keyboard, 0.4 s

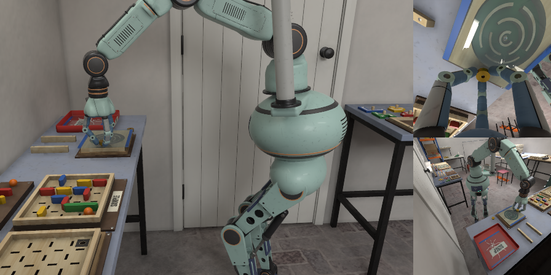R -336 407 1077, 0 100 1, 99 0 13, 24, tips 0 -19 147, 19 12 147, -16 9 147. Base. Camera 457, 1 34 94, 100 -2 0

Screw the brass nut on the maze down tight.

> a1 e17 x17 thumb 0 2 -3 index -10 -5 -3 middle 5 -2 -4
